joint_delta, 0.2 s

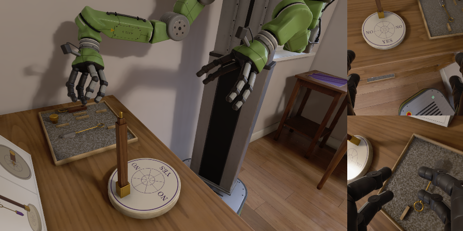R joints 26 -19 45 72 68 -98 86, 527 -247 130, 49 44 -75, 23 -90 -37, 33, tips 19 -25 147, 18 25 147, -18 25 147, -18 -25 146. L joints -3 -48 25 134 48 -86 88, 361 89 220, 57 -40 -72, -54 -84 5, 126, tips 18 74 147, 18 -74 147, -18 -74 147, -18 74 147. Torso joints 822. Camera 882 277 430, -74 -45 -49, -56 82 10

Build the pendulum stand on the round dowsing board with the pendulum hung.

R505496526493392461593501t500500500i500500500m500500500r500501500 L500500500500500500501500
